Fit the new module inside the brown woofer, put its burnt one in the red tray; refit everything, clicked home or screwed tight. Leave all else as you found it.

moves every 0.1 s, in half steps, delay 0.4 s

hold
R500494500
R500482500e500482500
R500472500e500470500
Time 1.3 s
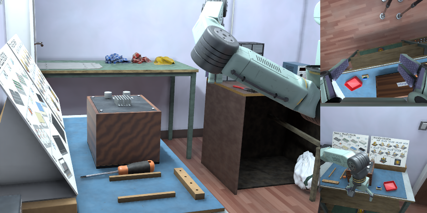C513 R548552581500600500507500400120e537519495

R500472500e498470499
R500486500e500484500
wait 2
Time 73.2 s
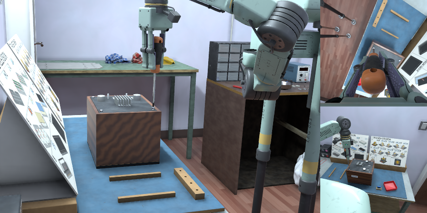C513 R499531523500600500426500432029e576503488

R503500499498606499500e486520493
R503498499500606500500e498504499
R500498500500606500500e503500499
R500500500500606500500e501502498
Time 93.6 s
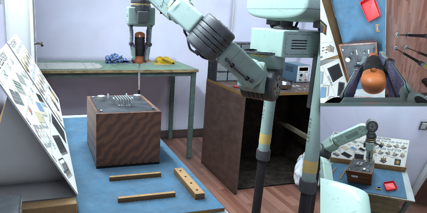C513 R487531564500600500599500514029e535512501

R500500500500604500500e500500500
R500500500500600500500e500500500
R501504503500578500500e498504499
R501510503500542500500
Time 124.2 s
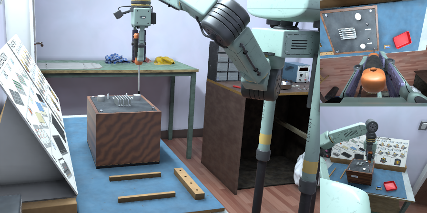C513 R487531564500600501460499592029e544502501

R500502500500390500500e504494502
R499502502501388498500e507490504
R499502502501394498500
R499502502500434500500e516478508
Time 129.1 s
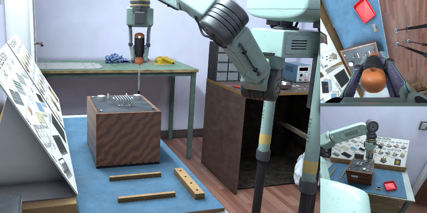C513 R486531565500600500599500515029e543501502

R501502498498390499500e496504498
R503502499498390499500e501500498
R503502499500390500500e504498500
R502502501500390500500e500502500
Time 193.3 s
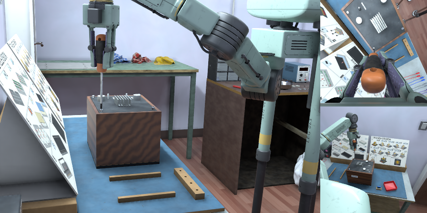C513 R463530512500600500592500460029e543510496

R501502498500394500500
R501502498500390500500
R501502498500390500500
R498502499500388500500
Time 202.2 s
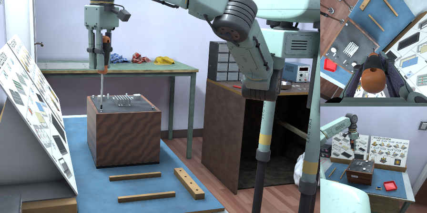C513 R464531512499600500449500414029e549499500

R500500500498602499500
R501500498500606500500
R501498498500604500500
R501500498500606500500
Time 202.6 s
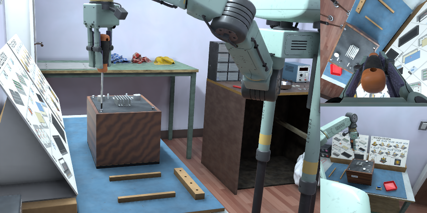C513 R464530512500600500425500433029e547501499

R500500500500604500500
R499500502500604500500
R498500499500604500500
R498500499500606500500
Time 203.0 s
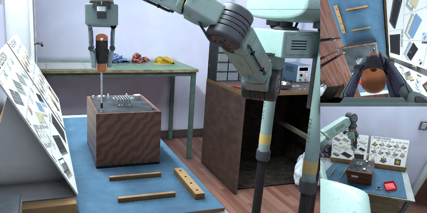C513 R464530511500600500400500495029e546505498

R500500500500606500500e497508496
R500500500500606500500e501500498
R500500500500606500500e500498500
R498500499500606500500e500500500
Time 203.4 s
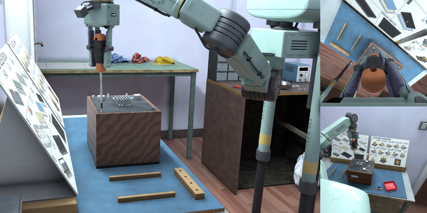C513 R464530511500600500425500567029e543509497

R498500499500606500500e499500502
R500498500500606500500e497500501
R500498500500606500500e500500500
R499500502500606500500e500498500
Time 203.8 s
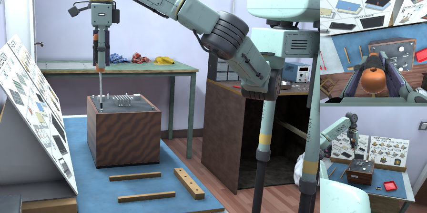C513 R464530511500600500503500600029e543510496

R499500502501606498500e499500502
R500500500501604498500e499500502
R500500500500606500500e500500500
R499500502500606500500e500502500
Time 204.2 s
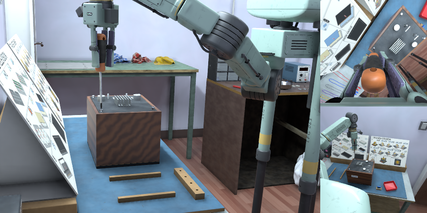C513 R464530511500600500573500569029e543510496

R499498502500604500500e500500500
R500500500500602500500e501500498
R502506501500580500500
R502510501500544500500
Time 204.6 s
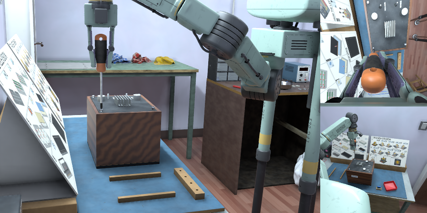C513 R463530511500600500600500507029e543510497

R500508500500480500500
R498502499500422500500
R499502497500394500500
R499502497500386500500
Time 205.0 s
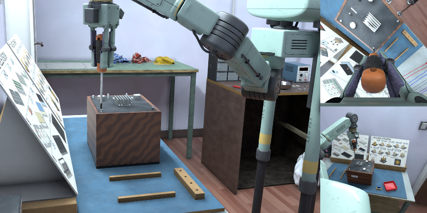C513 R464531512500600500579500438029e543511496

R501502498500390500500
R500502500500388500500
R500502500500388500500
R500502500498390499500e513472514
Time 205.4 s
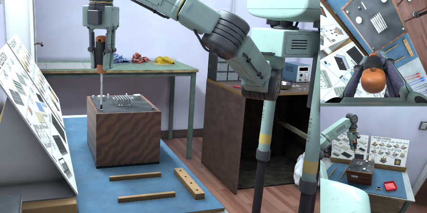C513 R463531512500600500598500479029e544509496

R501502498498390499500e507484508
R501502498500388500500e504496502
R501502498500388500500
R501502498500388500500e498500499
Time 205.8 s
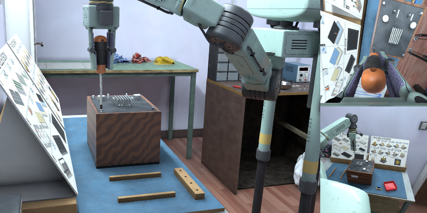C513 R464531511500600500576500565029e547503498

R500502500498388499500
R500502500500390500500e497506496
R502502501500390500500
R500502500500388500500e501502498
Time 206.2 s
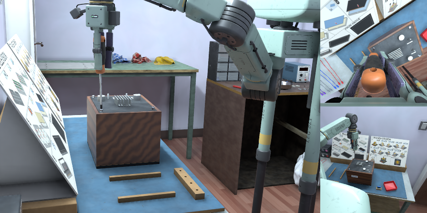C513 R464531511500600500515500599029e547502499

R500502500498390499500e498502499
R500502500498390499500e496506498
R500502500500390500500e499502497
R500502500500388500500e502498501
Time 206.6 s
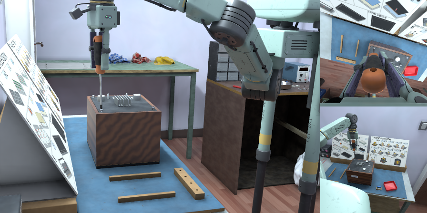C513 R464531511500600500438499578029e548502499

R499502502500386500500e500500500
R499502502498388499500
R499502502499390497500
R500502500500396500500e505486507
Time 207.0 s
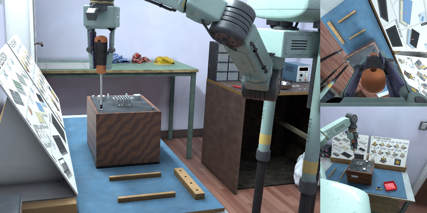C513 R464531512500600500400500509029e547502498

R500502500500436500500
hold
hold
hold
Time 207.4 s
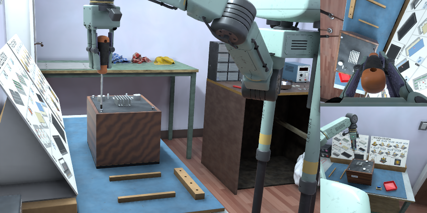C513 R464531512500600500426500432029e548500500

R500496500500510500500
R500490500500524500500
R500490500500558500500
R500496500500588500500
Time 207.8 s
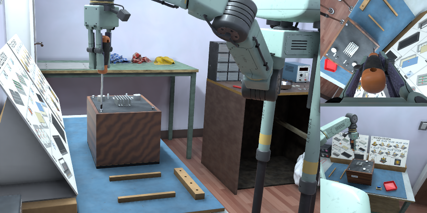C513 R464531512500600500448500414029e549499500

R500500500498602499500
R500500500498604499500
R500498500500604500500
R501500498500606500500
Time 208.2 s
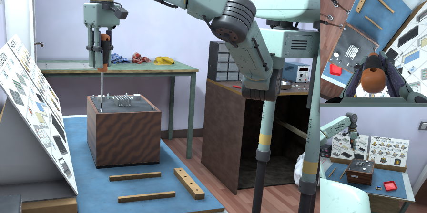C513 R464530512500600500425500434029e547501499

R501500498500604500500
R500500500500608500500
R498500499500608500500
R498500499500604500500
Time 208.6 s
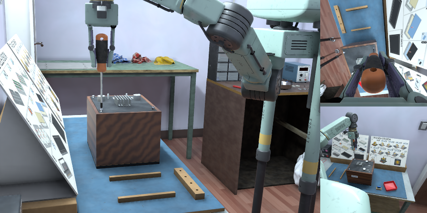C513 R464530512500600500400500495029e546505498

R500500500500606500500e494506499
R500500500500604500500e500498500
R500500500500606500500
R498500499500608500500e499500502
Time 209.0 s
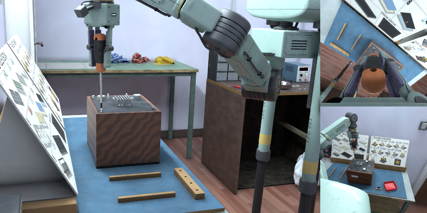C513 R464530511500600500425500567029e544509497

R498500499500608500500e501496503
R500498500500606500500
R500498500500604500500e500500500
R499500502500606500500e502496501
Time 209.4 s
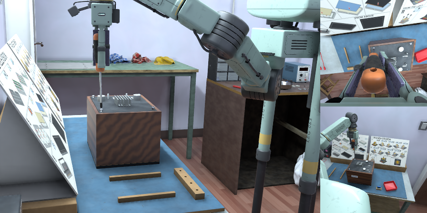C513 R464530511500600500493500600029e543510496

R499498502500606500500e501496503
R500500500500604500500e500500500
R500500500500606500500
R499500502500606500500e500500500
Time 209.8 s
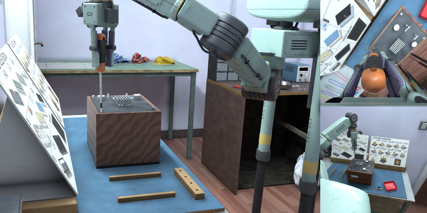C513 R464530511500600500565500576029e543510496

R501500503500606500500e502496501
R502500501500600500500
R500506500500578500500e499506497
R500510500500544500500
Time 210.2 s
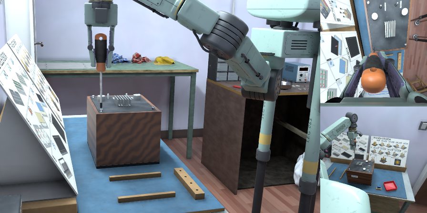C513 R463530511500600500600500507029e542510496

R500506500500480500500
R500502500500422500500
R498502499500394500500
R499502497500390500500
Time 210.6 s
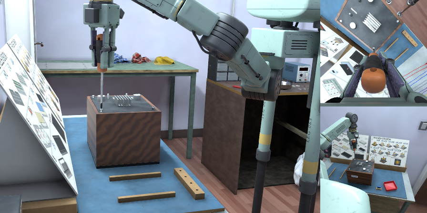C513 R463531512500600500581500442029e543510496

R501502498500390500500
R501502498500388500500
R500502500498390499500
R500502500498390499500
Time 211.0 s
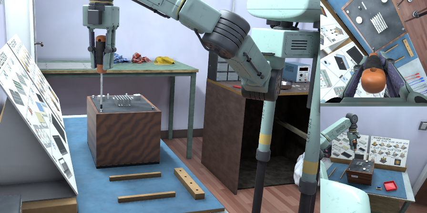C513 R463531512500600500599500490029e544507497

R501502498500390500500e506486505
R501502498500392500500e504496500
R501502498500390500500
R500502500498390499500e500500500
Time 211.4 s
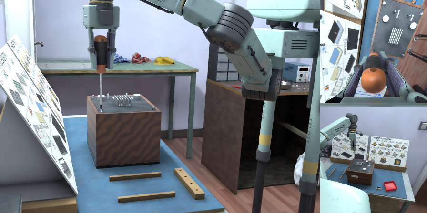C513 R464531512500600500582500558029e546504498

R500502500498390499500
R500502500500390500500e499506497
R503502499500388500500
R500502500500390500500e498508495
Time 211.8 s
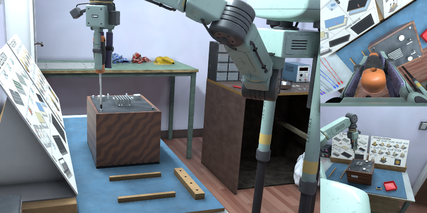C513 R464531511500600500514500599029e548501499

R500502500498390499500
R500502500498390499500e498502499
R500502500500390500500e501504498
R500502500500390500500e502498501
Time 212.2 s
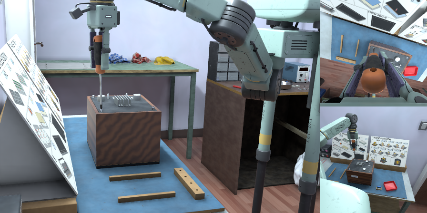C513 R464531511500600500430500571029e548502499

R499502502498388499500e499500502
R499502502498390499500
R500502500500390500500
R500502500500398500500e505486507
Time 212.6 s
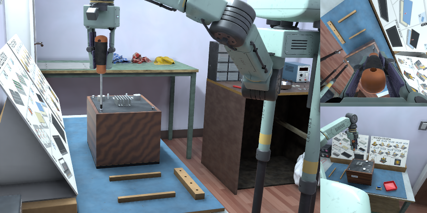C513 R464531512500600500400500508029e547502498

R499502502498436499500
hold
hold
hold
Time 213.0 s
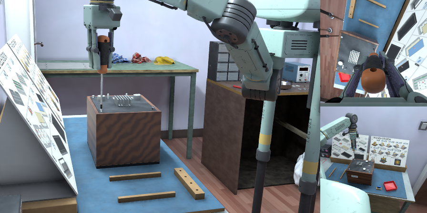C513 R464531512499600501433500426029e549500500

R500496500501510498500
R500490500501526498500
R500490500500558500500
R501496498500588500500
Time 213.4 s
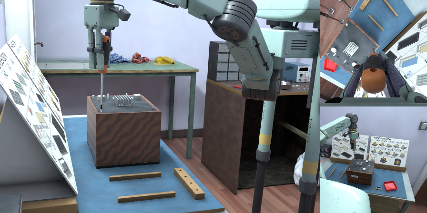C513 R464531512499600500449500414029e549499500

R501500498500604500500
R500500500500606500500
R500498500500604500500
R500500500500606500500
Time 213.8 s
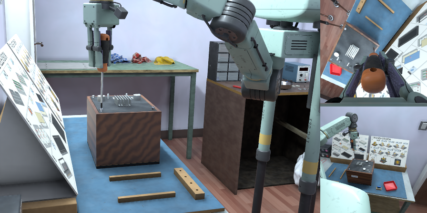C513 R464530512500600500432500427029e548500500

R501500498500606500500
R500500500500606500500
R500500500500604500500
R498500499500606500500
